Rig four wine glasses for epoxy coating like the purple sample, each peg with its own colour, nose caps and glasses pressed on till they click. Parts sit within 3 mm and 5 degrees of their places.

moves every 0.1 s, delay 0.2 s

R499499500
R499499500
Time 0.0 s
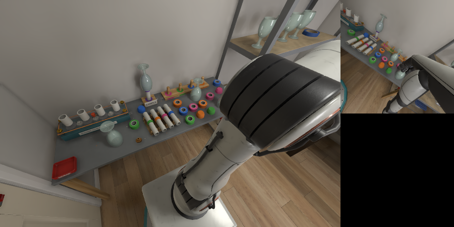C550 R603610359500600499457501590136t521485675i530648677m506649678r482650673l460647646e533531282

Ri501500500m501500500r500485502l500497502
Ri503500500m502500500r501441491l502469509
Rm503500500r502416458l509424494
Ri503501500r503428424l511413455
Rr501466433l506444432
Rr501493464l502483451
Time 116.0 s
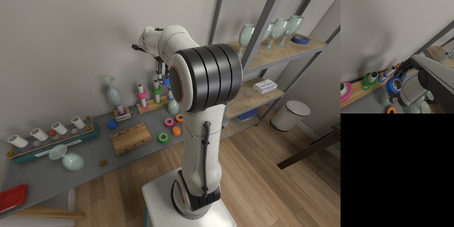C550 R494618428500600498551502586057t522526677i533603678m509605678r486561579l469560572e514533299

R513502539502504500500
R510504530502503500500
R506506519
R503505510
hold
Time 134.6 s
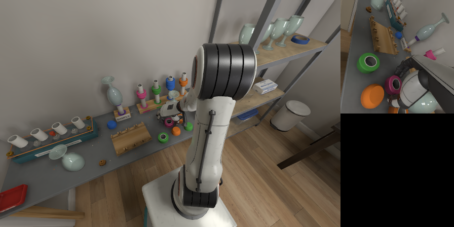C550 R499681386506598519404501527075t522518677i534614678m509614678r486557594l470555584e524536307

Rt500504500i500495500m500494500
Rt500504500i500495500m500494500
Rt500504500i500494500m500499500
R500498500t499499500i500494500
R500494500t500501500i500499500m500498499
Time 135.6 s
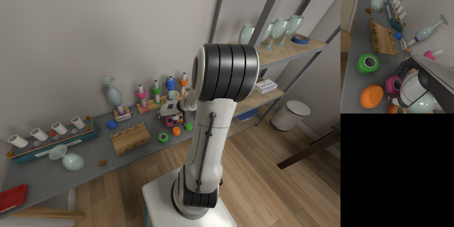C550 R499677386506598520404500527059t522524677i533604678m509605678r486557592l470555583e524534303

R500492500i499492499r500500496
Rr500501496l500501497
Rr500501496l500501497
hold
R500498499r499501496l500501497
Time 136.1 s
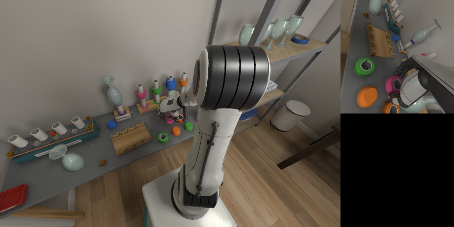C550 R499670386506598519404500527058t522525676i534604678m509605678r486557586l470557577e524533298

R500493500500499501500
R499487501500497501500
R497479503500496500500r500502498l500501499
R494471505500494500500
R488464510500492500500
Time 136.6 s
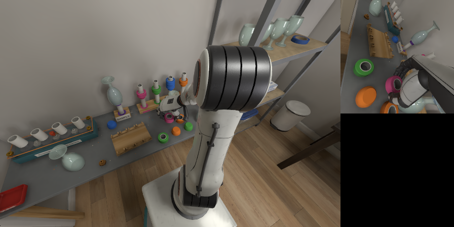C550 R498668386505598520403500525058t522525676i534604678m509605678r486558581l469558573e524532296

R482461514500490500500r499502499
R477461519500488500500
R475463522500488500500
R473466524500487500500
R471468525500487501500
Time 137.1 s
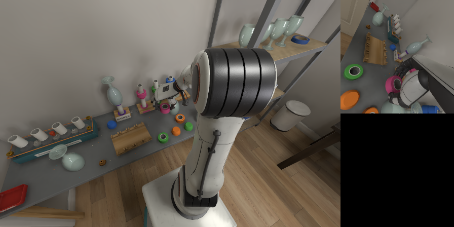C550 R490649393502598521400500508058t522525676i534604678m509605678r485561580l469559573e522532294

R469470526500487501500
R468472526500487501500
R467473527500487501500
R467475528500487501500
R467478528500488501500
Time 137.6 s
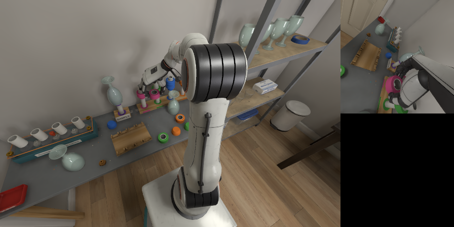C550 R474631407497598521401501483058t522525676i534604678m509605678r485561580l469559573e519536307

R468481527500489501500
R471485524501492501500
R476490520501494501500
R483496514501496501500
R489501510501497501500
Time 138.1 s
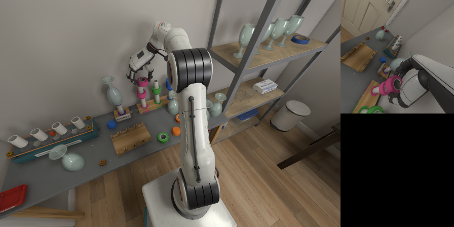C550 R456620421493598518407500463058t522525676i534604678m509605678r485561580l469559573e511547326

R495501504
hold
hold
hold
hold
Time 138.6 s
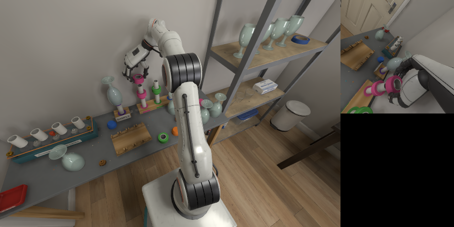C550 R451620426491598518409500458058t522525676i534604678m509605678r485561580l469559573e508552333

hold
hold
R502499500
hold
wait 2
R500504496500500498500
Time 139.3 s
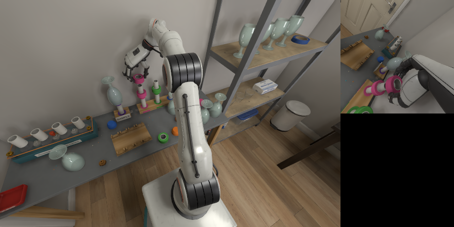C550 R451620426491598519409500458058t522525676i534604678m509605678r485561580l469559573e509552333

R499510494500500497500
R499513495
R501514497
R501512499
R501512499
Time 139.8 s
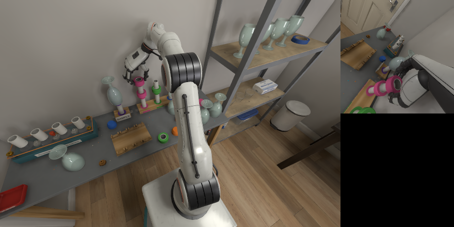C550 R451624425494598519409502458058t522525676i534604678m509605678r485561580l469559573e508552332

R501515499
R501519499
R500522499
R500521499
R501516499500500500500
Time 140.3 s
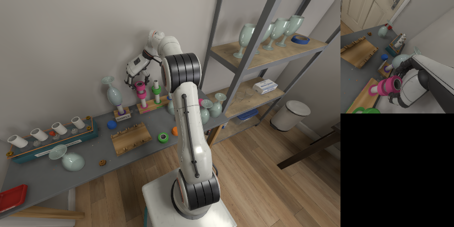C550 R451634425494598518409502458058t522525676i534604678m509605678r485561580l469559573e508553333

R501510499
R501504499
hold
hold
Rt501509499i500496499m500495499
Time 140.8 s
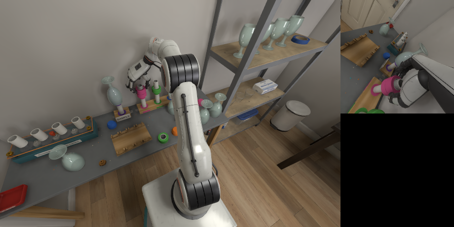C550 R451640425494598518409502458058t522525676i534603678m509605678r485561580l469559573e507554334

Rt500501500i500499500m500499500
Rt500499500i500501500m500501500
R500497499t500499500i500502500m500502500
R500492499t500498500i500503500m500503500
R501486499t500498500i500503500m500503500
R501479499t500493500i500508500m500507500r500497504l501498503
R501475498t500496500i500508500r501496505l501496505
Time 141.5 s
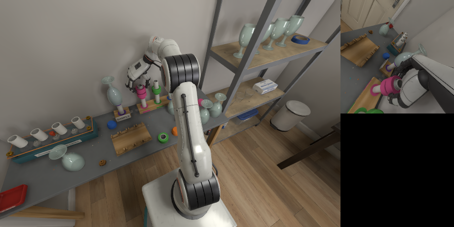C550 R451638425494598518409502458064t522522677i534606678m509608678r485561580l469559573e508554334

R504480492499502500500r500497510l501497508
R510489483498504500500l500500505
R516498473496507500500t500498500i500502500m500503500r500499505l501500503
R521503466495509500500i500502500r500500503l501500502
R523508460494511500500t500499500r500500503l501499504
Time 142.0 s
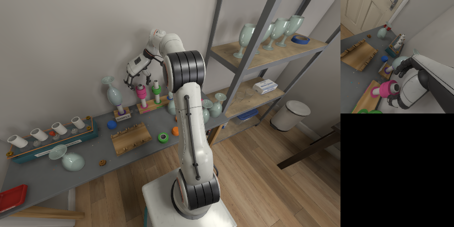C550 R454630420495598517407501462076t521518677i534615678m509614678r486557590l469556580e509549329

R524511458493513500500r500500503l500500503
R525514458492515500500r500500502l500500502
R525515459492515500500
R525517459492515500500l501500501
R524518459492515500500
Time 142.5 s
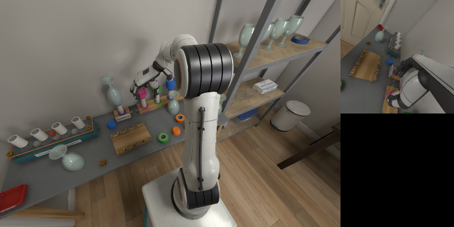C550 R466636398497600506401497486079t521516677i534616678m509617678r486557593l469555584e516537310

R524520460492515500500
R524522460492515500500
R523524462492514500500
R522526464492514500500
R521530466493513500500
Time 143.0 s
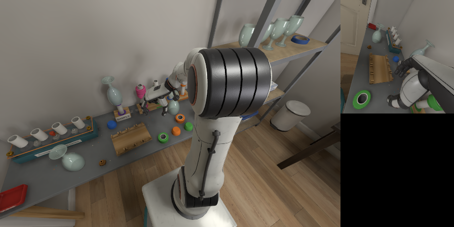C550 R479648375495600493401496516079t521516677i534616678m509617678r486557594l470555585e521532293

R519532469494512499500
R514531477495510499500
R510528485496507499500
R506523492497505499500
R502515496498503500500
